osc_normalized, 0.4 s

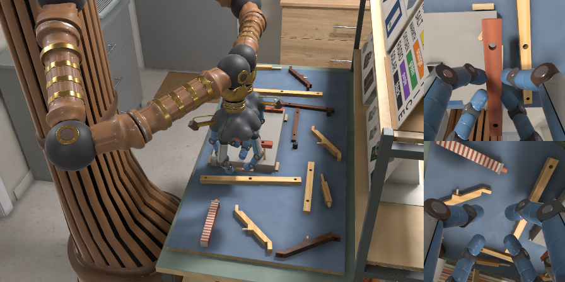R 550 -333 194, 0 0 -100, 34 94 0, 48, tips 0 -34 179, 34 0 179, 0 34 179, -34 0 179. L 539 -156 134, 0 1 -100, 69 -73 -1, 29, tips 0 25 179, 25 -2 178, 2 -24 178, -25 1 179. Base. Camera 758 -1334 1052, -21 76 -61, 97 22 -5

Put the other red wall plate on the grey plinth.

[0.000, 0.003, 0.001, 0.000, 0.000, 0.000, 0.50, 0.000, 0.000, 0.000, 0.000, 0.000, 0.000, 0.000, 0.000, 0.000, 0.000, 0.000, 0.000, 0.001, -0.024, -0.027, 0.000, 0.000, 0.000, 0.86, 0.000, 0.000, 0.000, 0.000, 0.000, 0.000, 0.000, 0.000, 0.000, 0.000, 0.000, 0.000, 0.000, 0.000, 0.000]
